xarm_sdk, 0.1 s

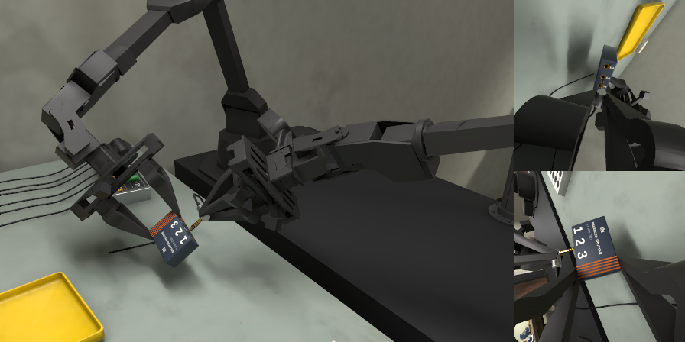R 382 -204 923, -44 55 -71, 74 -22 -64, 45. L 337 -156 948, 64 -59 -49, 63 5 77, 10. Camera 609 343 1257, -53 -75 -40, -82 58 0
right.set_servo_cartesian([382.4, -204.4, 923.1, -138.0, -17.9, 57.6])
right.set_gripper_position(575)
left.set_servo_cartesian([336.6, -156.1, 947.6, 122.3, 24.2, 61.7])
left.set_gripper_position(125)

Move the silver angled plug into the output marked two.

right.set_servo_cartesian([382.3, -204.4, 923.1, -137.9, -17.9, 57.5])
right.set_gripper_position(446)
left.set_servo_cartesian([337.8, -156.9, 947.1, 122.1, 24.0, 61.8])
left.set_gripper_position(0)
